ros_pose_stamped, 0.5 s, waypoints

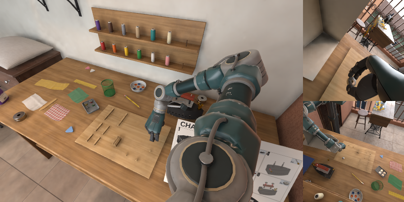R 267 -426 71, 1 -1 -100, -11 99 -1, 18, tips 15 30 124, 24 62 126, 6 64 125, -10 42 56, -22 42 51. Base. Head -60 45. Camera 92 -77 704, 36 -61 -71, -86 -51 0
pose: {position: {x: 0.2667, y: -0.4262, z: 0.0707}, orientation: {x: -0.055, y: 0.998, z: -0.004, w: 0.007}}
gripper: {position: 0.0180}
thumb: {thumb_x: 0.0151, thumb_y: 0.0298, thumb_z: 0.1238}
index: {index_x: 0.0238, index_y: 0.0617, index_z: 0.1256}
middle: {middle_x: 0.0056, middle_y: 0.0640, middle_z: 0.1250}
ring: {ring_x: -0.0096, ring_y: 0.0416, ring_z: 0.0562}
little: {little_x: -0.0218, little_y: 0.0416, little_z: 0.0510}
base: {forward: 0.0000, left: 0.0000, turn_left: 0.000}
head: {pan: -1.039, tilt: 0.779}

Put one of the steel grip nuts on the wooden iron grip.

pose: {position: {x: 0.3503, y: -0.4570, z: 0.1477}, orientation: {x: -0.039, y: 0.993, z: -0.067, w: 0.086}}
gripper: {position: 0.0030}
thumb: {thumb_x: 0.0160, thumb_y: 0.0443, thumb_z: 0.1192}
index: {index_x: 0.0226, index_y: 0.0537, index_z: 0.1227}
middle: {middle_x: 0.0063, middle_y: 0.0577, middle_z: 0.1219}
ring: {ring_x: -0.0101, ring_y: 0.0427, ring_z: 0.0556}
little: {little_x: -0.0213, little_y: 0.0412, little_z: 0.0516}
base: {forward: 0.0000, left: 0.0001, turn_left: 0.000}
